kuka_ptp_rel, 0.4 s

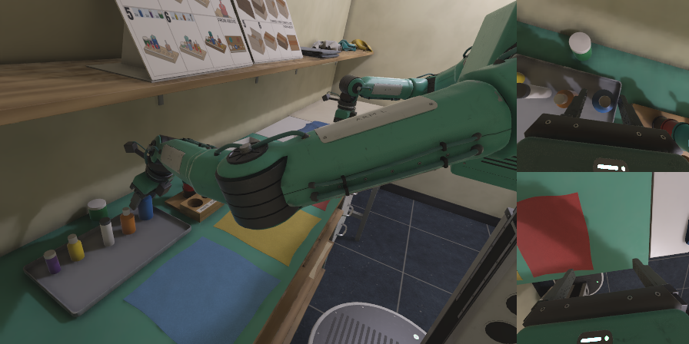R joints 30 67 -44 121 -113 90 -135, 446 -367 163, 0 0 -100, 0 -100 0, 110. L joints 61 33 -78 60 50 -51 -138, 808 311 67, 50 4 -87, 8 -100 0, 60. Torso joints 736. Base. Camera 237 743 546, 39 -79 -48, -86 -49 10

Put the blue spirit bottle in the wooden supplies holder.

L: PTP_REL {A1 0.06, A2 -0.06, A3 0.00, A4 0.02, A5 0.00, A6 -0.12, A7 0.04}
